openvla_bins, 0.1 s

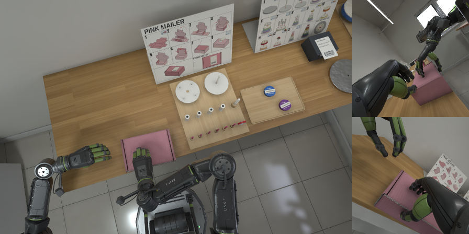R -158 200 955, -8 -2 100, -27 -96 -4, 72, tips 15 5 124, 21 90 125, 4 93 124, -12 87 121, -28 89 109. L -296 171 900, 65 -2 76, -70 36 61, 16, tips 15 -31 124, 21 -62 125, 4 -62 125, -12 -62 121, -28 -64 109. Base. Camera 1050, 0 -22 -97

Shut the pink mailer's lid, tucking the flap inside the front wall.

126 121 130 128 128 127 185 128 128 128 128 128 128 128 128 128 128 128 128 128 128 128 128 128 128 128 128 128 41 128 128 128 128 128 128 128 128 128 128 128 128 128 128 128 128 128 128
